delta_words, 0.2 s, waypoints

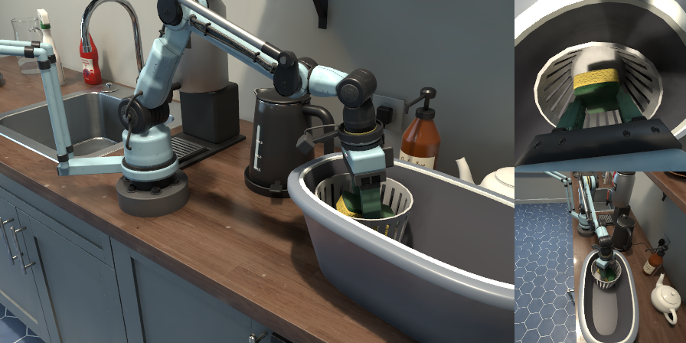R 180 446 736, 16 99 1, -5 0 100, 54. Camera 572, -1 45 89, 100 1 0

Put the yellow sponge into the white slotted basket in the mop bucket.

R left 2 down 26 tipleft 1 close 1
